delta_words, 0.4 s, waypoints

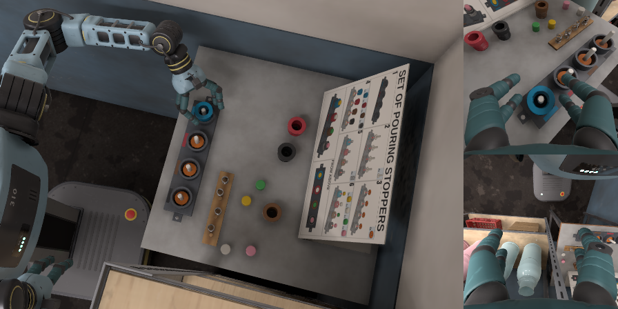R -350 947 -40, 0 100 0, 16 0 99, 112, tips 19 -66 131, 19 66 131, -19 66 131, -19 -66 131. L -78 1213 423, 39 71 -59, -83 0 -56, 61, tips 19 38 131, 19 -39 131, -19 -39 131, -19 38 131. Base. Camera 1295, -1 97 24, 100 1 0

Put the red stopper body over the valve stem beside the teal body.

R right 0 tipaway 0t500500500i500500500m500500500r500500500 L right 49 up 37 near 5 tipaway 2 ccw 13 tipleft 4 open 1t500500500i500500500m500500500r500500500 B500500500
